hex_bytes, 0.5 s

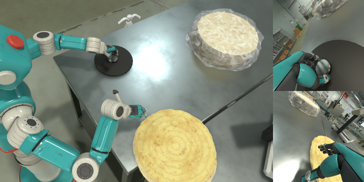R 56 799 422, 1 95 31, 99 -5 12, 63, tips 10 -8 81, 14 69 82, 3 70 83, -8 70 80, -19 69 68. L -42 868 745, 22 97 -8, -55 5 -84, 33, tips 9 -10 82, 13 -54 83, 2 -53 83, -8 -48 80, -18 -49 72. Camera 898, 7 84 54, 100 -8 0

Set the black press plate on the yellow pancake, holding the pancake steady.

7FA7FD7FC8008008000008008008008008008008008008008008008008008008009F3B7183A800800800B7380A7B37CD8038277E87F98187F5800800800800800800
